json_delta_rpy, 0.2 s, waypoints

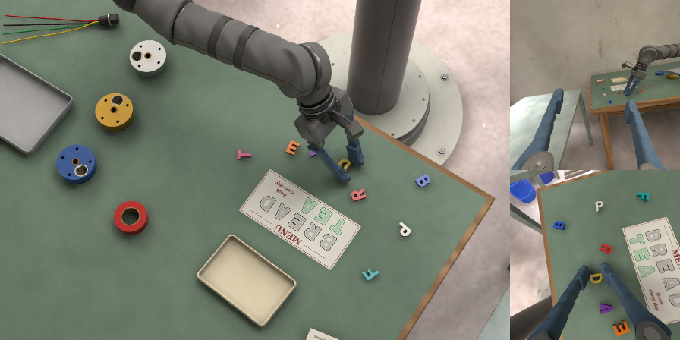R 462 -303 838, 39 23 -89, 50 -86 0, 24. L 415 105 1029, 56 -83 -7, -80 -51 -32, 124. Camera 1026 -619 2265, -39 10 -91, 33 94 -4

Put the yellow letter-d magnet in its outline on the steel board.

{"right": {"position": {"x": 0.3, "y": -0.3, "z": -2.1}, "rotation": {"roll": 0.0, "pitch": -0.1, "yaw": 0.0}, "grip": 0.15}, "left": {"position": {"x": 0.2, "y": -0.1, "z": 0.0}}}
